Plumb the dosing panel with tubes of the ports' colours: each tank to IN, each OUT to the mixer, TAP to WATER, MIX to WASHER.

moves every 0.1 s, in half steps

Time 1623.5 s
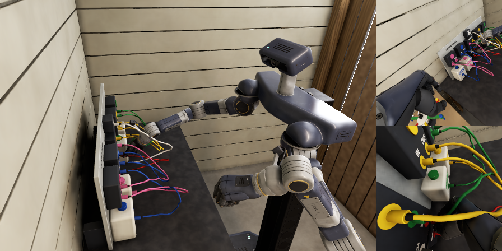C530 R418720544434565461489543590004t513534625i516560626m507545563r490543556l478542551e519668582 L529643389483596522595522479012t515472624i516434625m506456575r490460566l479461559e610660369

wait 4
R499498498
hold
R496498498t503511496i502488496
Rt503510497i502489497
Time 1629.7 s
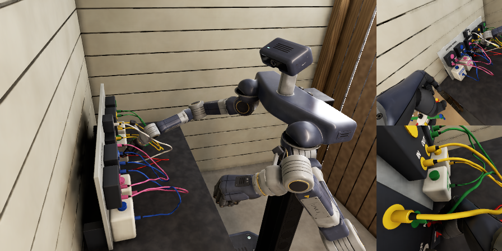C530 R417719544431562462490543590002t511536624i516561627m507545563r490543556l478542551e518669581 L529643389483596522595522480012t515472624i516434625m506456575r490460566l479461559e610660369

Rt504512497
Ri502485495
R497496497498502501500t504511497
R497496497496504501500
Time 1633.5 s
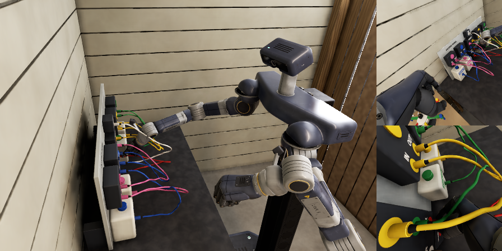C530 R416719544427560466503552585000t508537624i516559626m507545563r489543556l478542551e517669579 L529643389483596522595522479012t515472624i516434625m506456575r490460566l479461559e610660369

hold
R492494497
R489494496
hold
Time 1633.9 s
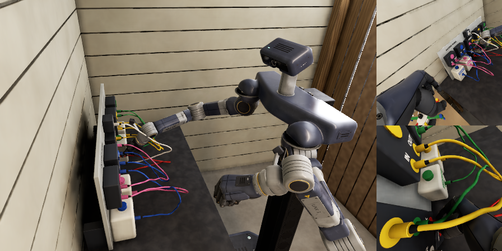C530 R416719544427560466503552585000t507537624i515559626m507545563r489543556l478542551e517669579 L529643389483596522595522479012t515472624i516434625m506456575r490460566l479461559e610660369

R490494495
hold
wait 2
R489496493
R488494492
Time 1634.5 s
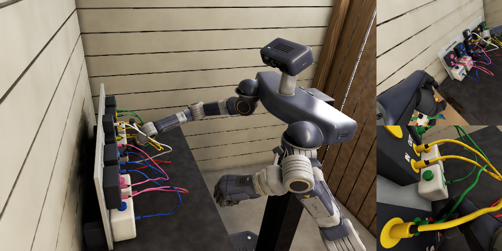C530 R415719544427559466503552585000t507537624i515559627m507545563r489543556l478542551e516669578 L529643389483596522595522479012t515472624i516434625m506456575r490460566l479461559e610660369

hold
R491494492
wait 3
R489496491
hold
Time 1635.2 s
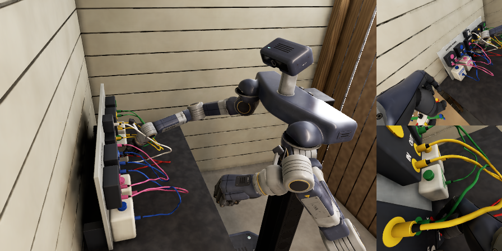C530 R415719544427560467504552585000t507538624i515559627m507545563r489543556l478542551e516669578 L529643389483596522595522479012t515472624i516434625m506456575r490460566l479461559e610660369

R487494490
hold
hold
hold
R496498495t512525490i506471487m500500501l500500501
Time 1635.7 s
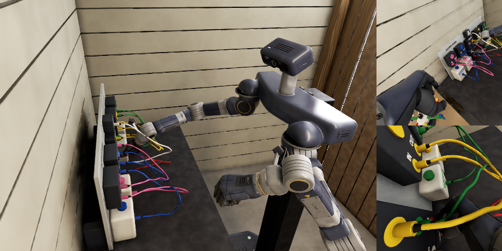C530 R415719544427560467504552585000t506538623i515559627m507545563r489543556l478542551e516669577 L529643389483596522595522479012t515472624i516434625m506456575r490460566l479461559e610660369

R504500499500500500500t510512496i503484493m500500503r501498504l501499503
R504500499t509497500i500500498m499499508r501496506l501498507
Rt508492501i499506499m499499509r500498505l501498505
Rt508491501i499506499r500499504
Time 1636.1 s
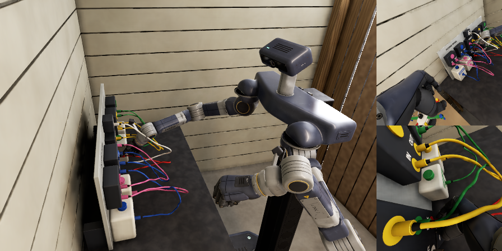C530 R415719543427560467504552585006t514533624i515563625m506544571r490540562l479539557e516669578 L529643388483596522595522480012t515472624i516434625m506456575r490460566l479461559e610660369

R504498499t504492501i499505500m500499504r500500504l500500502
R507500502t503494500i500503500m500500502r500500504
R510500505i500501500r500500505l500500502
R512500505503496500500t499501500i500499500m500500501r500501505
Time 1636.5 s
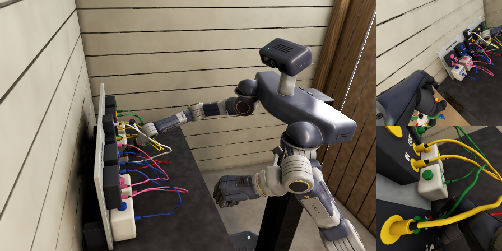C530 R416719543427560467503552585015t517525624i515566625m506544574r490539567l478539559e517670579 L529643388483596522595522480012t515472624i516434625m506456575r490460566l479461559e610660369

R515500505506492500500t498503500
R515500505507488502500e513512510
R514500507508488503500r500500499e515516508
R512500505510488502500r500500497e513510510
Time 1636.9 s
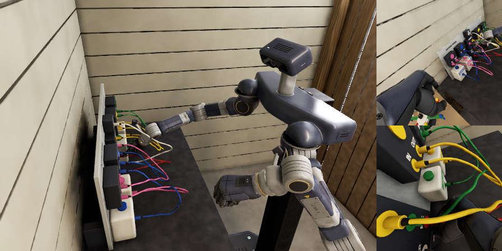C530 R419719544429561465496547588011t515528624i515565625m506543574r490540569l478539559e520672582 L529643388483596522595522479012t515472624i516434625m506456575r490460566l479461559e610660369

R512500505510486502500
R511500504508488503500
R510498502507492502500
hold
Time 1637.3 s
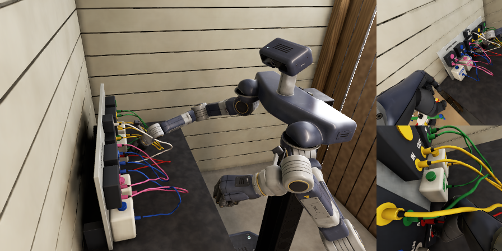C530 R421720545431562463488541590011t515528624i515565625m506543574r490540566l478539559e522673584 L529643388483596522595522480012t515472624i516434625m506456575r490460566l479461559e610660369

R503498503
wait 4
Rt500501500
R503502500t500503499i500497499
R502504499t500507498i501493498m500500498r500500498l501500499
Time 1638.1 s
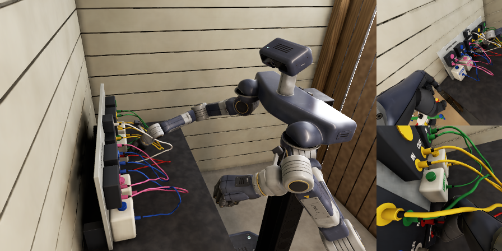C530 R421720545431562463488541590010t515529624i515565625m506543574r490540566l478539559e523673584 L529643388483596522595522480012t515472624i516434625m506456575r490460566l479461559e610660369

R502504499t500501500i500499500m500501500r500500499l500500501
R503502500t500504499i500497499m500500499r500500499l501500500
R503500500t501507498i501494498m500500497r500500497l500500498
Rt501512497i502489497
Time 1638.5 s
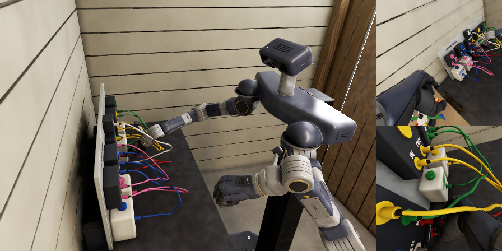C530 R421721545431562463488541590002t516535623i516560624m506543573r490540565l479539559e523673584 L529643389483596522595522479012t515472624i516434625m506456575r490460566l479461559e610660369

Rt499498502i499503502m500500502r500500501l500500501
Rt499493502i499507502
Rt499500500i499500500m500500502r500500502l500500501
Rt501508498i501493498m500500497r500501498l500500498
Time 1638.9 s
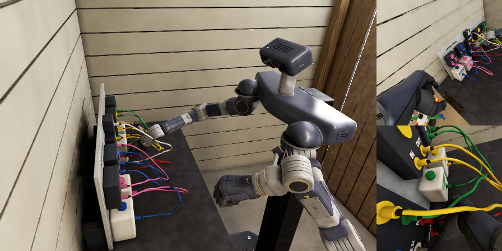C530 R421721544431562463488541590004t515534624i516561625m506543574r490540565l479539559e523673584 L529643388483596522595522480012t515472624i516434625m506456575r490460566l479461559e610660369

Rt501510498i501491498r500500497
Rt500501501i500500501m500500501r500500501l500500501
hold
Rt501506498i501495498m500501500r499500500l501500500
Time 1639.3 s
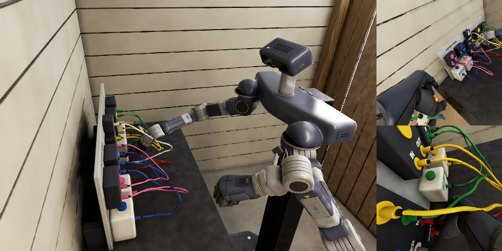C530 R421720544431562463488541590000t515538624i516558625m506543573r490540565l479539559e523673584 L529643388483596522595522480012t515472624i516434625m506456575r490460566l479461559e610660369

Rt501513496i502488496m500500497r500500497l501500497
hold
Rm500500497r500500497
Rt501512496i502489496m500500497r500500497l500500498
Ri502488496m500500497l500500498
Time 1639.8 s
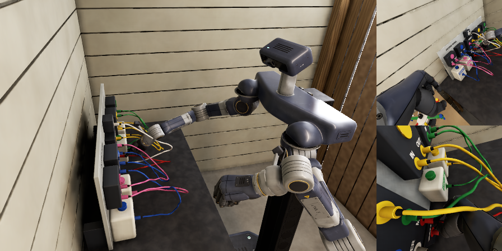C530 R421721544431562463488541590000t515539624i516557625m507544569r490540561l479539555e523673584 L529643388483596522595522480012t515472624i516434625m506456575r490460566l479461559e610660369

Rm500500497r500500497l500501498
Rm500500497r500501497l500501498
Rt501513495m500500497l500501498
Rm500500497l500501498
Rm500501498r499501499
Rm500501498l500501499
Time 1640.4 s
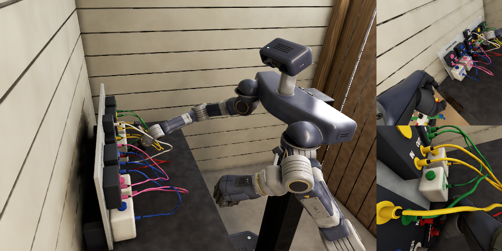C530 R421721544431562463488541590000t516539624i516556625m507545563r490541557l478541552e523673584 L529643388483596522595522480012t515472624i516434625m506456575r490460566l479461559e610660369

Rt501516494i502485494r500501499
R497498497t502522491i503480491r500501499
R493496495t502522490i504479490
R492494494r500501499
R491494492t503515494i498486494m500500501r500501500
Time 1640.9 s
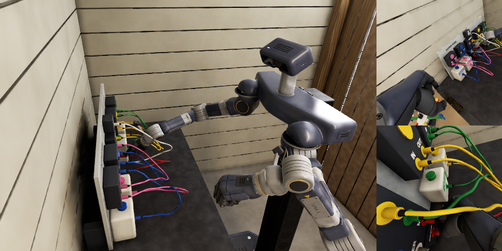C530 R421720544431562463489541591000t512541623i518555625m507545563r490542556l478542551e522673583 L529643389483596522595522479012t515472624i516434625m506456575r490460566l479461559e610660369

R493496492t504509497i500491497m500500502r500500501l501500501
Rt504504499i500496499m500499503r500499503l501499502
Rm500499504r500499503l501499503
Rt504504499m500499504r500499503l500499503
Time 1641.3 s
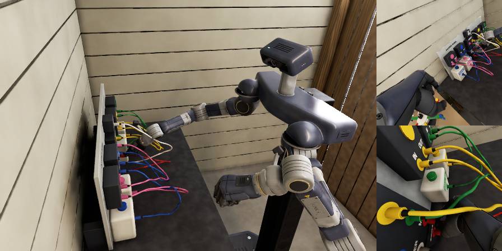C530 R420719544431562463489541591000t513542623i516556625m507544566r490542559l479541553e521673582 L529643389483596522595522479012t515472624i516434625m506456575r490460566l479461559e610660369

Rr500499503
R498500494m500500502l500499502
hold
R502500499t502501500i501496499m500500502r500500501
R507502505500500500500t501495501i500501500r500500502l500500502
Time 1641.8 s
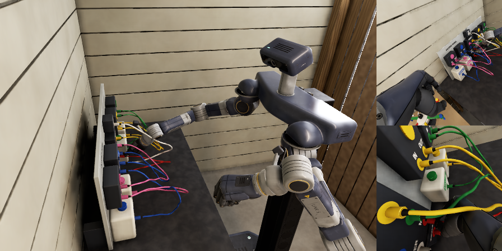C530 R420719544431562463489541591000t514542623i516556625m507544569r490541562l478540556e521673583 L529643389483596522595522479012t515472624i516434625m506456575r490460566l479461559e610660369

R507502508t500490501i499505500m499501503r500500503
Rt500490501i499507501m499500502
R504500502t500492501m500500502r500500502l500500502
R504500502500498497500t500497501m500500502r500500502
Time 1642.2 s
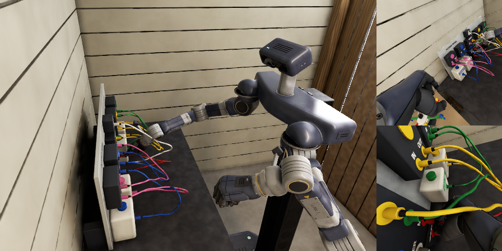C530 R421720544431562463489541591006t515532624i516561625m506544572r490541565l478540558e522673583 L529643388483596522595522480012t515472624i516434625m506456575r490460566l479461559e610660369

R501500502501498492500t500499500m500500502
R500500500499498490500
R502502499501496492500l501499501
R500502500502498493500e492488497
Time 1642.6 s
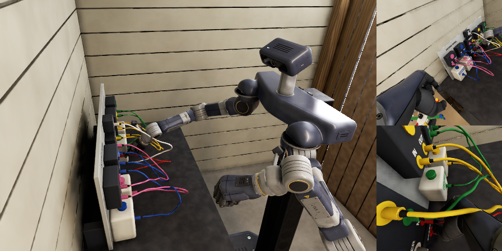C530 R421721544436567462489541590007t515531624i516562626m506544574r490541566l478539559e521672583 L529643388483596522595522479012t515472624i516434625m506456575r490460566l479461559e610660369

hold
hold
hold
R504502499t500501500i500498499
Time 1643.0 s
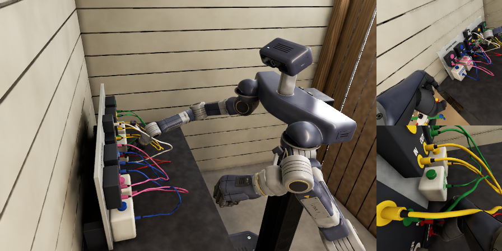C530 R421721545437568462490541591007t515531624i516562626m506544574r490541566l479539560e520671582 L529643389483596522595522479012t515472624i516434625m506456575r490460566l479461559e610660369

R503504497t501505499i501493498m500500499r500500499l500500499
R503502497t500503500i500496500m500500501r500499500
Rt500504501i500497501
Rt500502501i500498501m500500501
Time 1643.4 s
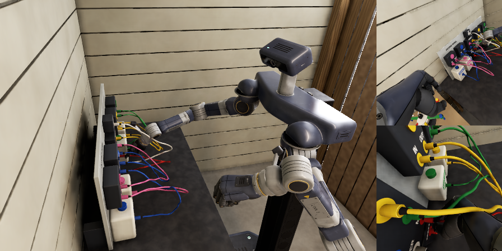C530 R421722544437568463490541591001t515535625i516558626m506544575r490540566l479539559e520671582 L529643388483596522595522480012t515472624i516434625m506456575r490460566l479461559e610660369

R501498502t500504500i501495500
Rt500506500i501494500
Ri500499500
Rt501506498i501493498m500500499r500501500
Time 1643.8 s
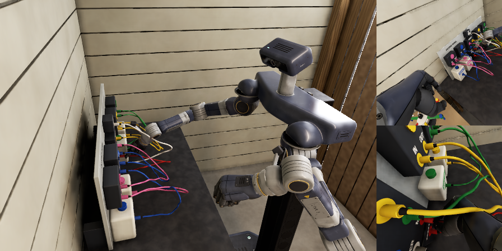C530 R421721544437568463490541591000t515537626i516556627m506544575r490540566l479539559e520671582 L529643389483596522595522479012t515472624i516434625m506456575r490460566l479461559e610660369

Rt501513496i502485495m500500497r500501498l500501498
Rt502518493i503481493r500500497l501500497
Rt501520493i503482493m500500497r500500497l501500497
Rm500500497r500500497l501501498
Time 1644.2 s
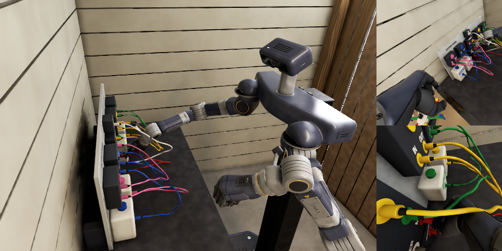C530 R421722544437568463490541591000t515536625i518552626m506544572r491540563l479539557e520671582 L529643389483596522595522479012t515472624i516434625m506456575r490460566l479461559e610660369

R500498500500498500500t502521493i502483493m500500497r500500497l500500498
Rt501522493m500500497l500500498
R497496497m500500497r499500497l500500498
hold
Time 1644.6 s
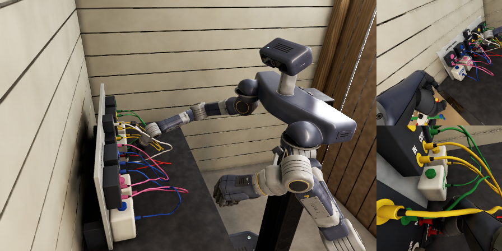C530 R421722544437568462490541591000t513537625i519550625m506544568r490540560l479539554e520671582 L529643389483596522595522479012t515472624i516434625m506456575r490460566l479461559e610660369

Rt503522493i500484493m500500497r500501497l500501498
hold
Rm500500497r500501498l500501498
hold
Ri499484493m500501498
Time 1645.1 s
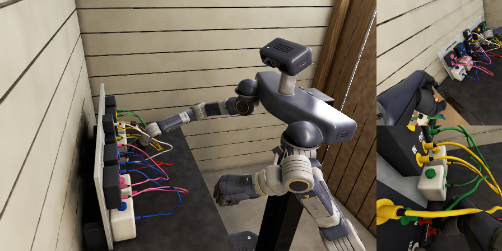C530 R421722545437568462490541591000t513537626i521550625m506544564r490541557l479541552e520671582 L529643389483596522595522479012t515472624i516434625m506456575r490460566l479461559e610660369

R500494500t502515495i498489495m500500502r500500501l500500501
R501492502t502503498i498501499m500500506r500499504l501499506
R504494502t503496499i498510500m500497509r500499507l500499505
Rt503493499i498510499m500499508l500499503
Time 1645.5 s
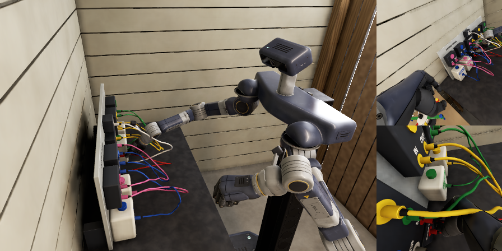C530 R421721544437568462489541591000t512538625i517553626m506544567r490540560l479540555e520671583 L529643388483596522595522480012t515472624i516434625m506456575r490460566l479461559e610660369

Rt503493499i498509499m500500505r500500504l500500502
Rt501496500i499504500l500500502
Rt500499501i500501501r500500502
Rt499501501i500499501l500500502
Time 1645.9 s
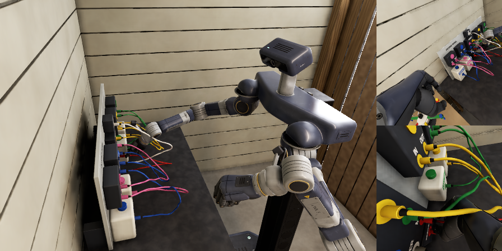C530 R422721544437568462489541591007t516531624i515562625m506543574r490540565l478540558e520671583 L529643388483596522595522480012t515472624i516434625m506456575r490460566l479461559e610660369

hold
hold
R501498502t500503499i500498499l501499501
R500498500t500506500i500495500
hold
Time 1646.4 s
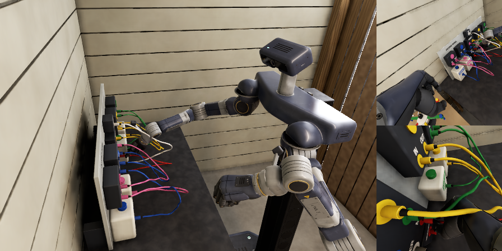C530 R421721544437568462489541591000t515536625i516558626m506543574r490540566l479539560e520671583 L529643388483596522595522480012t515472624i516434625m506456575r490460566l479461559e610660369

Rt500505500i500496500
R503498500t500502500i501494500
Rt501505498i501495498l500500499
Rt501511497i502489497m500500498r500501498l500500498
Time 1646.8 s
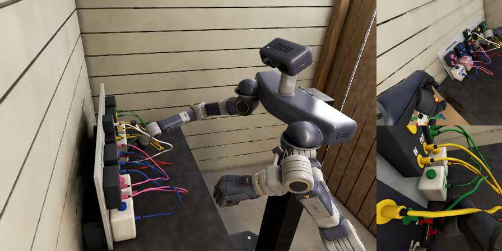C530 R421721544437568462489541591000t515537625i516556626m506543574r490540566l479539560e520671583 L529643389483596522595522479012t515472624i516434625m506456575r490460566l479461559e610660369

Rt501512497m500500497r500500497l500500497
Ri502489497m500500497
Rt501511497m500500497r500500497l501500497
Rm500500497r500500497
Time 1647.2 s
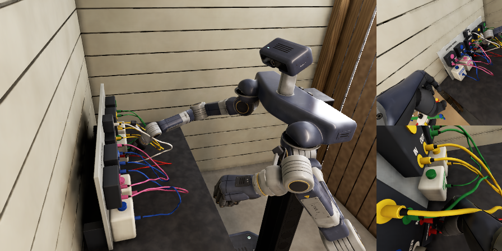C530 R422721544437568462489541591000t515538625i517556627m506543570r490540562l479539556e520671583 L529643389483596522595522480012t515472624i516434625m506456575r490460566l479461559e610660369

Rt501512496i502488496m500500497r500500497l501501498
Rm500500497r500500497l500501498
Ri501487496m500500497l500500498
Rt500514495i501485495m500500497r500501497l500500498
Rt501518494i502482493m500500497l500501498
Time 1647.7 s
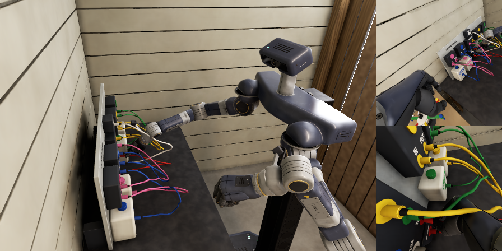C530 R421721544437568462489541591000t515538625i516556627m506543566r491540559l479539553e520671583 L529643388483596522595522480012t515472624i516434625m506456575r490460566l479461559e610660369

R501496502t502519493i504482493m500501498
R498494501t502520493i504481493m500501498r499501499l500501499
R497492503i503480492l500501499
R494494500t502521492i498479491m500501499r499501499
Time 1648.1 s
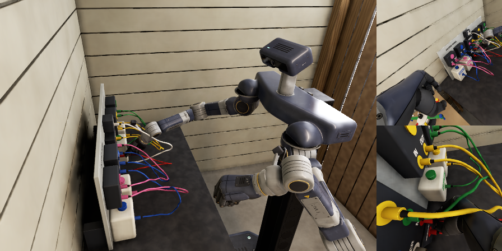C530 R421720545437568462490541591000t515539625i525554627m506544563r490541557l479541552e520671583 L529643389483596522595522479012t515472624i516434625m506456575r490460566l479461559e610660369

R492496494t502523491i494480491r500501499l500501499
R492498491t503522491
R496500493t507516494i502484493r500501500
R498500494t507511497i502489496m500499502r500500501l501499501
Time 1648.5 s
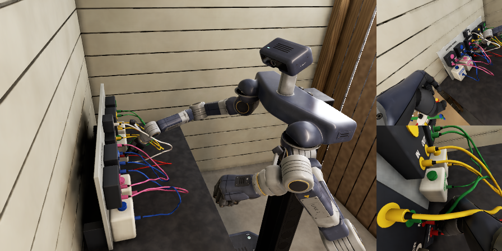C530 R420720545437568463490541591000t509540624i516555626m506545563r490542556l478542551e519670582 L529643389483596522595522479012t515472624i516434625m506456575r490460566l479461559e610660369

Rt507510498i501490497m500499504r500500503l501499503
hold
Rt507511497i501488496m500500503r500499503l500499503
Rt507513496i502486495
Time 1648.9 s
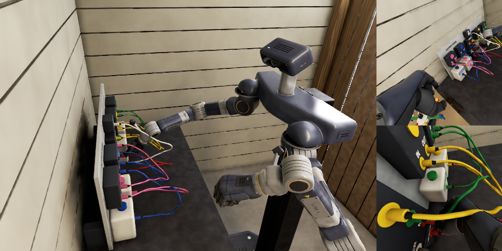C530 R420720545437568463490541591000t509540625i516555627m506544567r490541560l478540555e519670582 L529643389483596522595522479012t515472624i516434625m506456575r490460566l479461559e610660369

Rt507515496i502485495
Rt507516495i502484494r500500499l500500499
Rt507517495i503483494m500500499r500501498
R498502494t508515495i503484494m500500497l501501498
R499504496t507511497i502489496m500500498
R499506496
R499506496
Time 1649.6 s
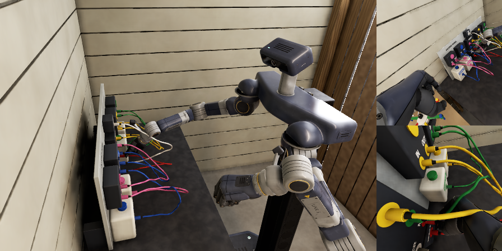C530 R420720545437568462490541591000t509539625i517555626m506544565r490542558l479541553e520671582 L529643389483596522595522480012t515472624i516434625m506456575r490460566l479461559e610660369

hold
R500504497m500500499r500500499
hold
Rt506510497i501490497
hold
Rm500500501
R499502496t507515496i502486495r499500500
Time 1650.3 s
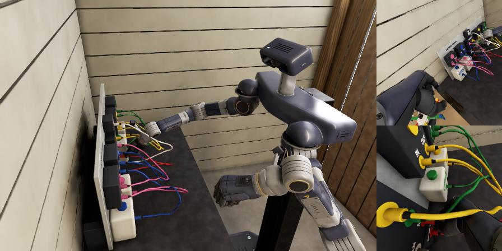C530 R420720545437568462490541591000t509539625i516555626m506544564r490542558l479541553e520671582 L529643389483596522595522480012t515472624i516434625m506456575r490460566l479461559e610660369

R499500496t508521493i504481492
R499498496t508522493i504480492m500500499r500501499l500500499
R500498497t508521493i504481492
R500496497t507515496i502487496
